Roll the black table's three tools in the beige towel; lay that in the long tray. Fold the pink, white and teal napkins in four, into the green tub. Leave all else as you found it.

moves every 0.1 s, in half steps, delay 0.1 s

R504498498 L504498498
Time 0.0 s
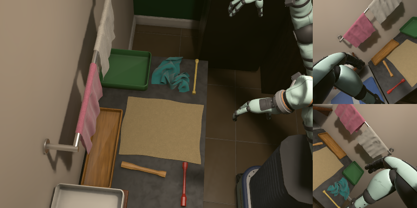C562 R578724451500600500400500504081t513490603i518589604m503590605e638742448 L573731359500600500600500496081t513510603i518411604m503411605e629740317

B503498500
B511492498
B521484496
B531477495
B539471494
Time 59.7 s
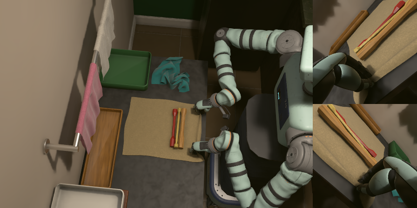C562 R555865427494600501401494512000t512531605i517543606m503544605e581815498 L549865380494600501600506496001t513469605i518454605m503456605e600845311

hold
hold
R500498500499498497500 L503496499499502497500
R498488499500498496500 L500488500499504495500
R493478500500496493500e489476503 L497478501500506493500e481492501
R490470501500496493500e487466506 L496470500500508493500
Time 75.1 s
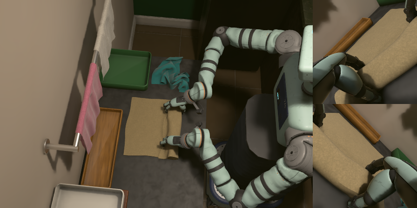C562 R526864428494599492401494509062t513501605i518576605m503576606e580813499 L522864387496599509599505490057t513496606i518427606m503425606e586841320

Rt500503500i500499500m500500499 Lt500493499i500510499m500512499
Rt500511501i500498500m500500499 Lt500489500i500504500m500506500
Ri500496500 Lt500499500m500506499
Lt500496500m500502499
Lt500492500i500506499m500504499
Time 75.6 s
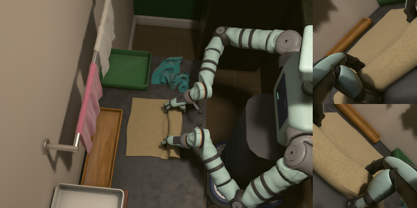C562 R526864428494599492401495509062t512501605i518575605m503576605e580813499 L522864387496599509599505490052t513498604i518432606m503433606e586841320

hold
Lt500491500
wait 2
Lt500491500
R505498499 L504496500i500506499 B502500500
R510498499 L510496499 B504500500
R513498498 L514498499 B506500500
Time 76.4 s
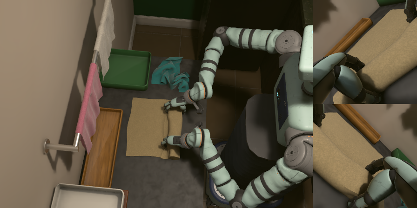C562 R526864428494599492401494509062t512501605i518575605m503576605e580814499 L522864387496599509599505490051t513497604i518433605m503434605e586841320

R517498498 L517498498 B508500500
R522496499 L520498498 B510500500
R524496498 L524498498 B511500500
R527498497 L527498497 B513500500
R530498497 L529496498 B514500500
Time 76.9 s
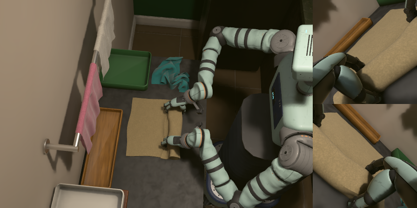C562 R526864428494599492401494509062t512501605i518575605m503576605e577815500 L522864387496599510599505490051t513497604i518433605m503434605e585843319

R530498497e503500502 L530496497 B515500500
R530498497 L532498498 B515500500
R532498498 L532498498 B515500500
R532498498 L532498498 B515500500
R530496497 L532496498 B515500500
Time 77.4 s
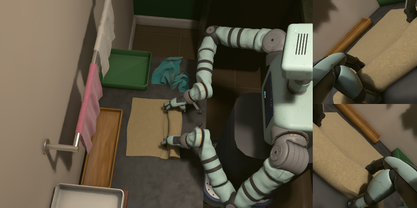C562 R526864428493599492401494509062t512501605i518575605m503576605e571816502 L522864387496599510599505490051t513497604i518434605m503434605e582845318

R530496497 L529498498 B514500500
R527498497 L524498498 B513500500
R523498497 L523496497 B511500500
R520496498 L520496498 B509500500
R517496498 L517498498 B508500500
